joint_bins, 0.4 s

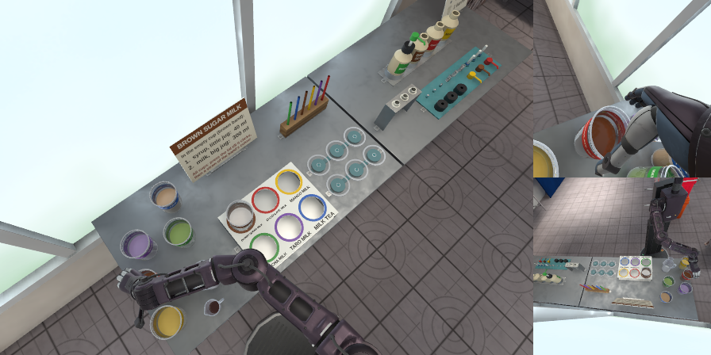R joints 75 11 -87 64 51 -56 47, 636 35 181, 0 0 -100, 96 27 0, 81, tips 13 -18 99, 18 97 100, 3 98 101, -11 98 97, -23 94 82. Torso joints 740. Base. Camera 308 -147 1186, 20 -32 -93, -82 -58 2

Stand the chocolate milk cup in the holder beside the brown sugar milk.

116 124 125 111 121 146 125 255 128 128 128 128 128 128 128 128 128 128 128 128 128 128 128 128 128 128 128
